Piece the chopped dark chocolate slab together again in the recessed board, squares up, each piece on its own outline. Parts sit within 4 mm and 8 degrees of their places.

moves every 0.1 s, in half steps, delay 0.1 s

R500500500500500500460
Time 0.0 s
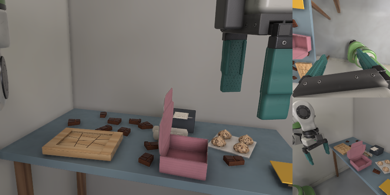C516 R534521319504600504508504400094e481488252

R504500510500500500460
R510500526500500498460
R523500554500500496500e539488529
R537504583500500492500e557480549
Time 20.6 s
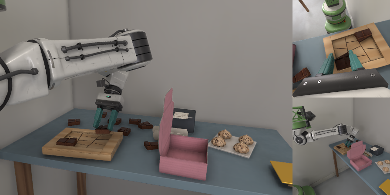C516 R463585445484578439403499525047e491511402

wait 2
R500502502
R500506504500502498500
R500508504
R500510502
R500510500
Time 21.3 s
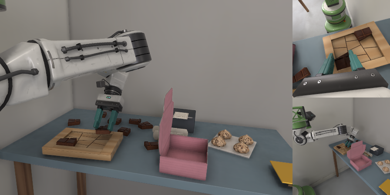C516 R463586445484578439403500526047e491512402

R498510498
R498510498
R498510498
R500510498
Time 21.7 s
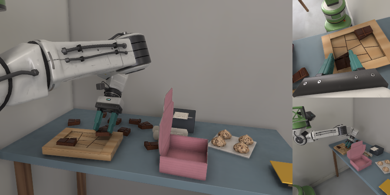C516 R463588446484578439403500526047e491513403

R500508500
R500508500
R502508502
hold
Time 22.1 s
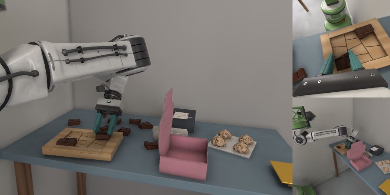C516 R463590445484578439403500526047e491515403

R502502502
hold
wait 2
R500500498500500500510
R500500498500500500506
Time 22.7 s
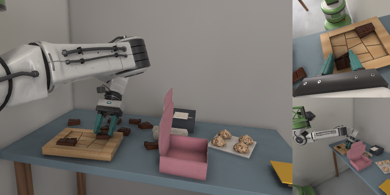C516 R463591446484578439403500526047e490515403

hold
hold
hold
hold
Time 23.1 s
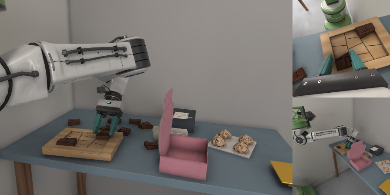C516 R463591446484578439403500526056e491515403

R500492500
R500482500e498482500
R506474500502498500500
R518472498504496500500
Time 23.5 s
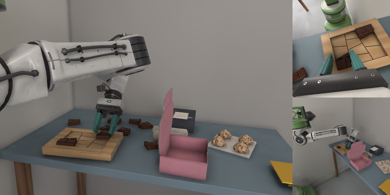C516 R463590446484578439403500526053e490514403

R536478493510480504496
R550486495522456508500
R556494497530436507500e539470459
R558498497532426505500e541468455
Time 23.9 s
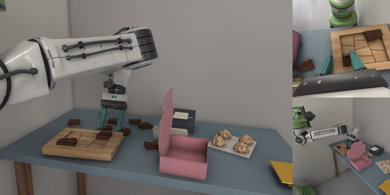C516 R472585445493584446400495504053e495509399

R558498497528422502500e539474455
R560500497522420500500e537478453
R560500497518420496500e531478459
R558502497514420490500e527478462
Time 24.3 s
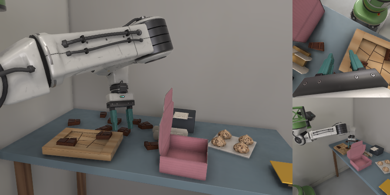C516 R484585445517592466414497449049e503504390

R558502499508418486500e523480464
R558504499502418482500e519482468
R558506499498420476500e516482472
R556506497494422472500e512482476
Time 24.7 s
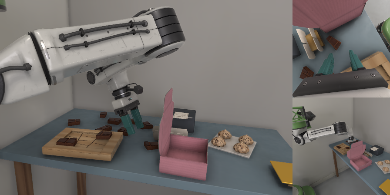C516 R496586445541590488458507410049e508499382

R550508497489428470500e508484482
R546510499487438470500e514510484
R532510499490452476500e516526486
R520508500494470484500e512522490
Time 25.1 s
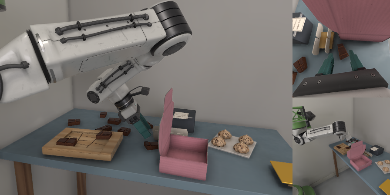C516 R506588444560579507507504400049e511498378

R512504500496484490500e502506498
R506502500498494494500
hold
hold
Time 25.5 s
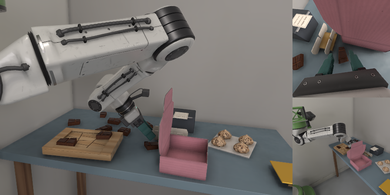C516 R509589444565575512518500402049e512500377

R500500500500500500500
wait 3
R504512500
R510526500
R512532500
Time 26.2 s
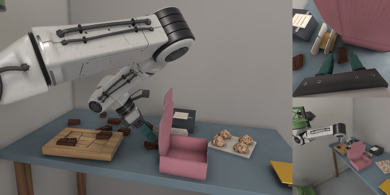C516 R509590444565575512518500402049e512501377

R512528500500498500500
R510522500
R506516502
R504508502
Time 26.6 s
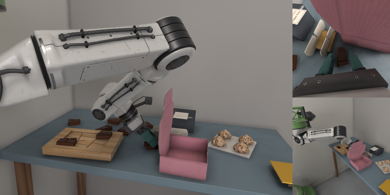C516 R511596445565575512519500402049e513505377

R502504500500500500480
hold
hold
hold
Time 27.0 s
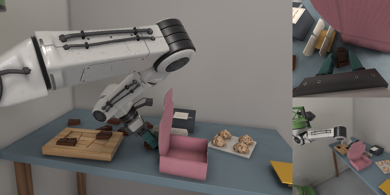C516 R512597445565575512519500402043e513506377

hold
hold
R500496500
R498480500500500500494
R492460500500502500500
